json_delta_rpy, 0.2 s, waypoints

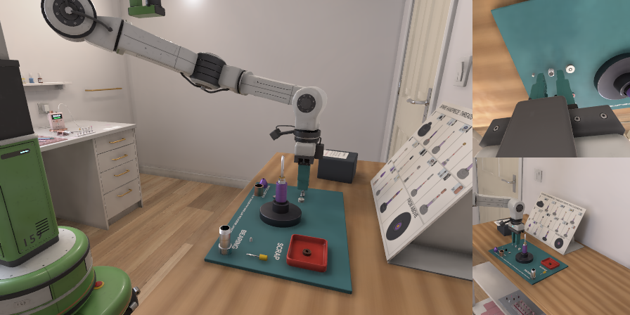R 915 141 47, 0 0 -100, 0 -100 0, 20. Base. Camera 965 -584 340, -31 90 -29, 95 32 0

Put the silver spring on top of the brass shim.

{"arm": {"position": {"x": 0.3, "y": -0.2, "z": -1.6}, "rotation": {"roll": 0.0, "pitch": -0.2, "yaw": 0.0}}}
